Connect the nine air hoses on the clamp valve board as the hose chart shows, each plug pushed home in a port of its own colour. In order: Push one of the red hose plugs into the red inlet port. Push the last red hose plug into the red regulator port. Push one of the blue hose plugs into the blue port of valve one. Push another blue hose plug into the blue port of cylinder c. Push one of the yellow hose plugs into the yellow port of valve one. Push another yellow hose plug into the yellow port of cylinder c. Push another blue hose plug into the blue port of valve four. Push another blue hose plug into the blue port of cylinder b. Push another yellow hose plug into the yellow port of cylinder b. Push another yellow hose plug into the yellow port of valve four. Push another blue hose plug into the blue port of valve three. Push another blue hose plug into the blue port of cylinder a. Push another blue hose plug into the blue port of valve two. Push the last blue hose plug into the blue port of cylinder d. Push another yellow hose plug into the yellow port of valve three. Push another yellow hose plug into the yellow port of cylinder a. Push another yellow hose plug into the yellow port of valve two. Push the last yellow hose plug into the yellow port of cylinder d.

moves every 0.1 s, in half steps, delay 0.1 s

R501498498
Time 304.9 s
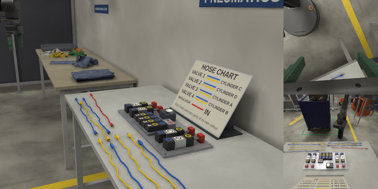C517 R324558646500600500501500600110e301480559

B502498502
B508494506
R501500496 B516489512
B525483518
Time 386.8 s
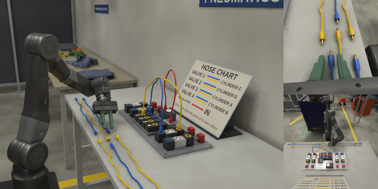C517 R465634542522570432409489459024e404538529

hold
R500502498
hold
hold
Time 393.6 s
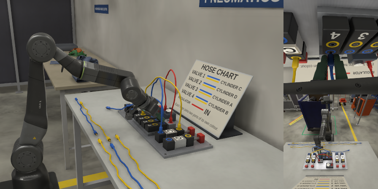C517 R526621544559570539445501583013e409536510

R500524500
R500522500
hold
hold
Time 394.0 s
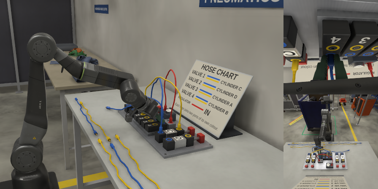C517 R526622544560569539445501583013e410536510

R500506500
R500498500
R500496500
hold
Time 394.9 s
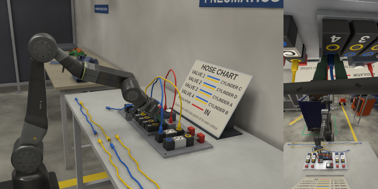C517 R526622544558572539444500583013e410536510

R498498499
hold
hold
hold
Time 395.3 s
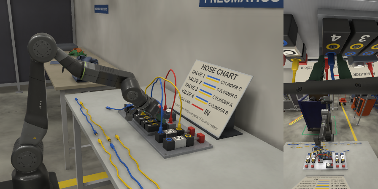C517 R526622544558571539445500583024e410536510

R490494494500502502500
R478482485501506506500
R460474487501510514500
R443476504502516524500
R436482522502522531500
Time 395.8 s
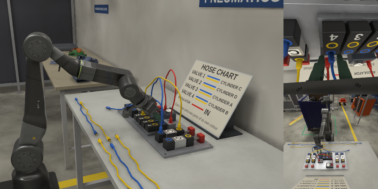C517 R520618542555575536450495586024e403535508

R436488533502524532500
R438492538504522532500
R438496540504522532500
R439496544502522532500
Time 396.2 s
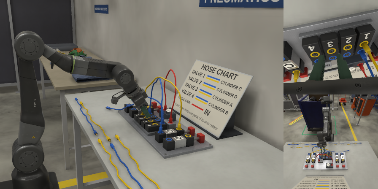C517 R506616549541586530468483593024e397534508

R442496548502522532500
R444498549504522532500
R445500551504522532500
R447500552504522534500
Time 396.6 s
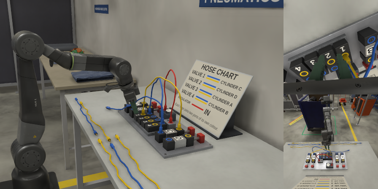C517 R493615559524594525490476597024e398534510

R450500554504522534500
R452500555504520532500
R453500559504520532500
R456502561504522532500
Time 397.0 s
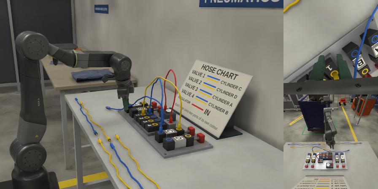C517 R482615571505597525512474596024e401535514

R460504562504522532500
R463504565504522532500
R465506567504522532500
R467506566504522532500
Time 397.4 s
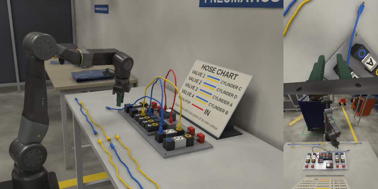C517 R473616586486595528534478591024e407537521

R471508565504522532500
R473510567504522532500
R476512568506522532500
R478516567506522532500
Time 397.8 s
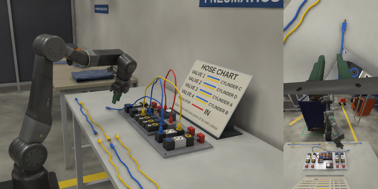C517 R467618601469589534553487584024e414540529

R481522565504522532500
R487526553503520528500
R490528533503514520500
R494520516503508512500
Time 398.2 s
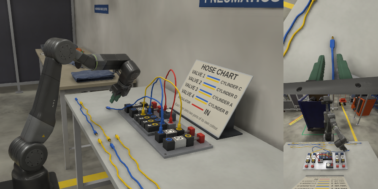C517 R464624614456580541567499574024e420544536

R497510505
hold
hold
hold
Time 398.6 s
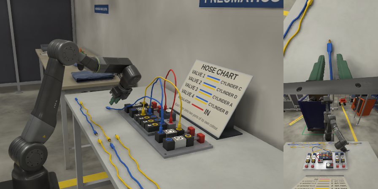C517 R463626615454578543569500572024e421545537

hold
hold
R499496496
hold
R499498496
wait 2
R477510516502506500500
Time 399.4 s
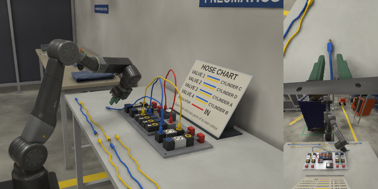C517 R463626615454578543569500572024e421544537

R459522533502510500500
R460530531
R476532520
R490528509
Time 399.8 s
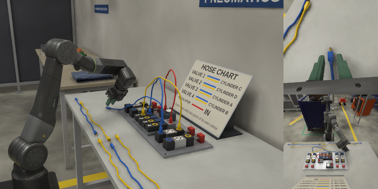C517 R457631621456578546572500569024e419544539

R496520501
R500510498
hold
hold
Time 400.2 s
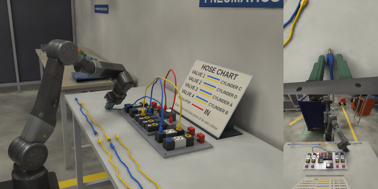C517 R456635622456577546572500569024e419545540

R500498498500500498476
hold
R498498499500500500500
hold
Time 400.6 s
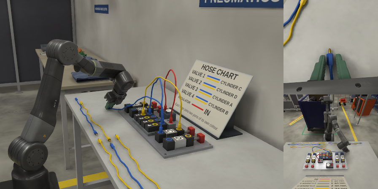C517 R456635622457578545572500569013e419545540

hold
hold
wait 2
R504480491494500493500
R513464484488498486500
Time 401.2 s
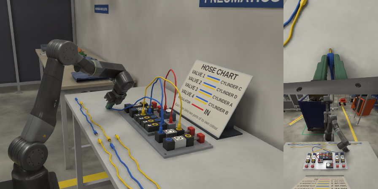C517 R456634621458579544572500569013e418545539

R519464479482498478500
R524474473477498473500
R528480470474496471500
R531482467474496469500
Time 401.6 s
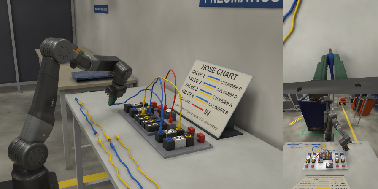C517 R462628616473592529570498571013e414543538

R531484467474496469500
R531484467474496469500
R531486467474496469500
R531484467474498471500
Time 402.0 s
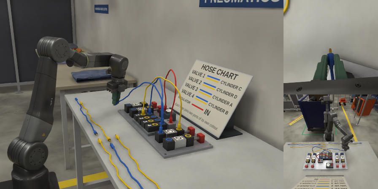C517 R469624609495599510567496574013e411542538

R531482467474498471500
R531482469476496469500
R530482470476496469500
R529480468474496469500
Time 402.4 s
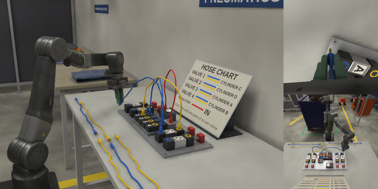C517 R476621603517598491565496576013e408542539

R531482467474496471500
R531482469474496471500
R531482469474498469500
R531484469474498469500
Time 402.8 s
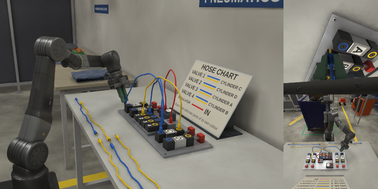C517 R483617596538588473562497579013e407542541

R533488469474496469500
R533492469476496471500
R530500472480498476500
R525506475485498483500
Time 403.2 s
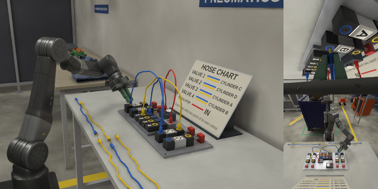C517 R490615590556573460560499580013e408543543

R515506484491498490500
hold
hold
R500498498
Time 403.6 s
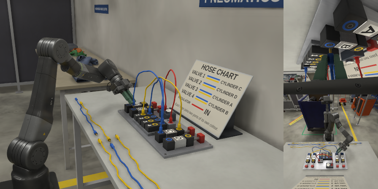C517 R492616588559568458559499581013e409544543

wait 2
R499506496
R501512496502500501500
R501514498
R500516498
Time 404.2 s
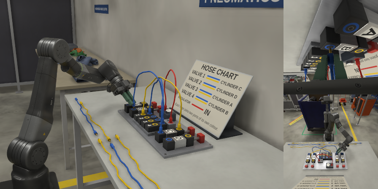C517 R492619588559569458559499581013e409544544

R498518499
R500518498
R500520498
R500522498
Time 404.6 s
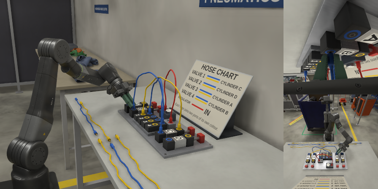C517 R492621588560568458559498581013e410544545

R500518498
hold
hold
R500506498
R500498498
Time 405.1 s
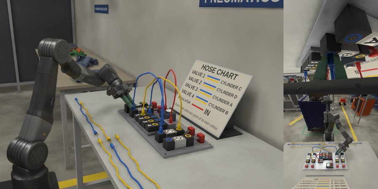C517 R492622588560568458559499581013e410545545

R500496498
hold
hold
R500496498500500500514
R500496498500500500511
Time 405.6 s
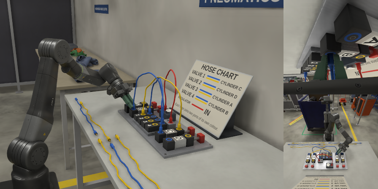C517 R492622588559569458559499581013e410544545

hold
hold
hold
hold
R492494502505502503500
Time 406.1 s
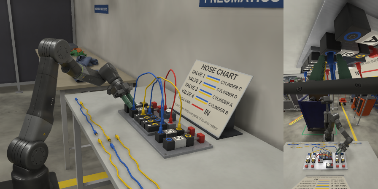C517 R492621588559569458559499581024e410544545

R478482512510504508500
R462470512518506514500
R445466502526508520500
R443472477531508523500
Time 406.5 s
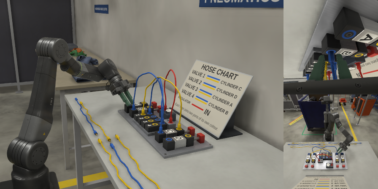C517 R486617590551578463562496578024e406541539

R449486447529510524500
R461500427529510524500
R468506421531510525500
R472508421531510525500
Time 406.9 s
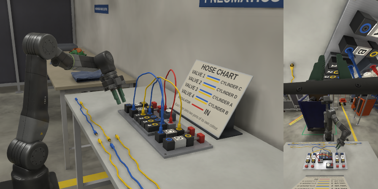C517 R476615579534592480568490572024e399536521

R476508420529510524500
R479508419529510524500
R481508418529510524500
R481508418529510524500
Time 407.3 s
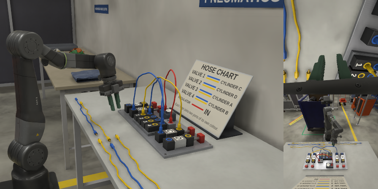C517 R471617561516599500576488564024e391534506

R481508418529510524500
R483506418529510524500
R486504419529510524500
R488504419529510524500
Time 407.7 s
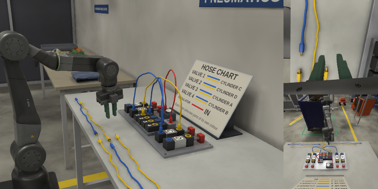C517 R468619543499598522582488555024e384534501

R488506419527508524500
R488508419527508524500
R487508417529510524500
R490510420529510524500
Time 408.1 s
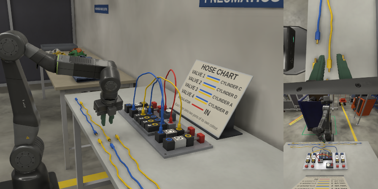C517 R465620525485589544588492547024e388534503

R492516426527508526500
R493522440524508523500
R494528460521506517500
R495522481514504513500
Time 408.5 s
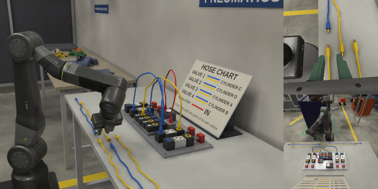C517 R463624510475574563592497540024e403535501

R499512494
R498502500
hold
hold
